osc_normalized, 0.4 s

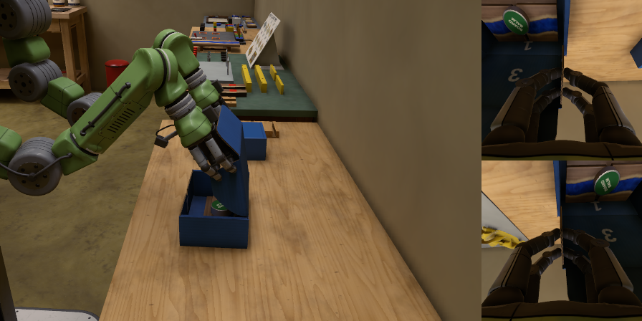R 626 -107 196, 56 1 -83, -2 100 0, 0, tips 18 -6 146, 18 7 146, -18 8 146, -18 -6 146. L 626 109 196, 56 -1 -83, 1 100 0, 0, tips 18 7 147, 18 -6 146, -18 -7 147, -18 7 146. Base. Camera 670 -940 603, -1 91 -42, 100 3 4

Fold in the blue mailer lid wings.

[-0.163, 0.011, -0.118, 0.030, -0.394, -0.125, 1.00, 0.000, 0.000, 0.000, 0.000, 0.000, 0.000, 0.000, 0.000, 0.000, 0.000, 0.000, 0.000, -0.161, -0.013, -0.117, -0.027, -0.397, 0.124, 1.00, 0.000, 0.000, 0.000, 0.000, 0.000, 0.000, 0.000, 0.000, 0.000, 0.000, 0.000, 0.000, 0.000, 0.000, 0.000]
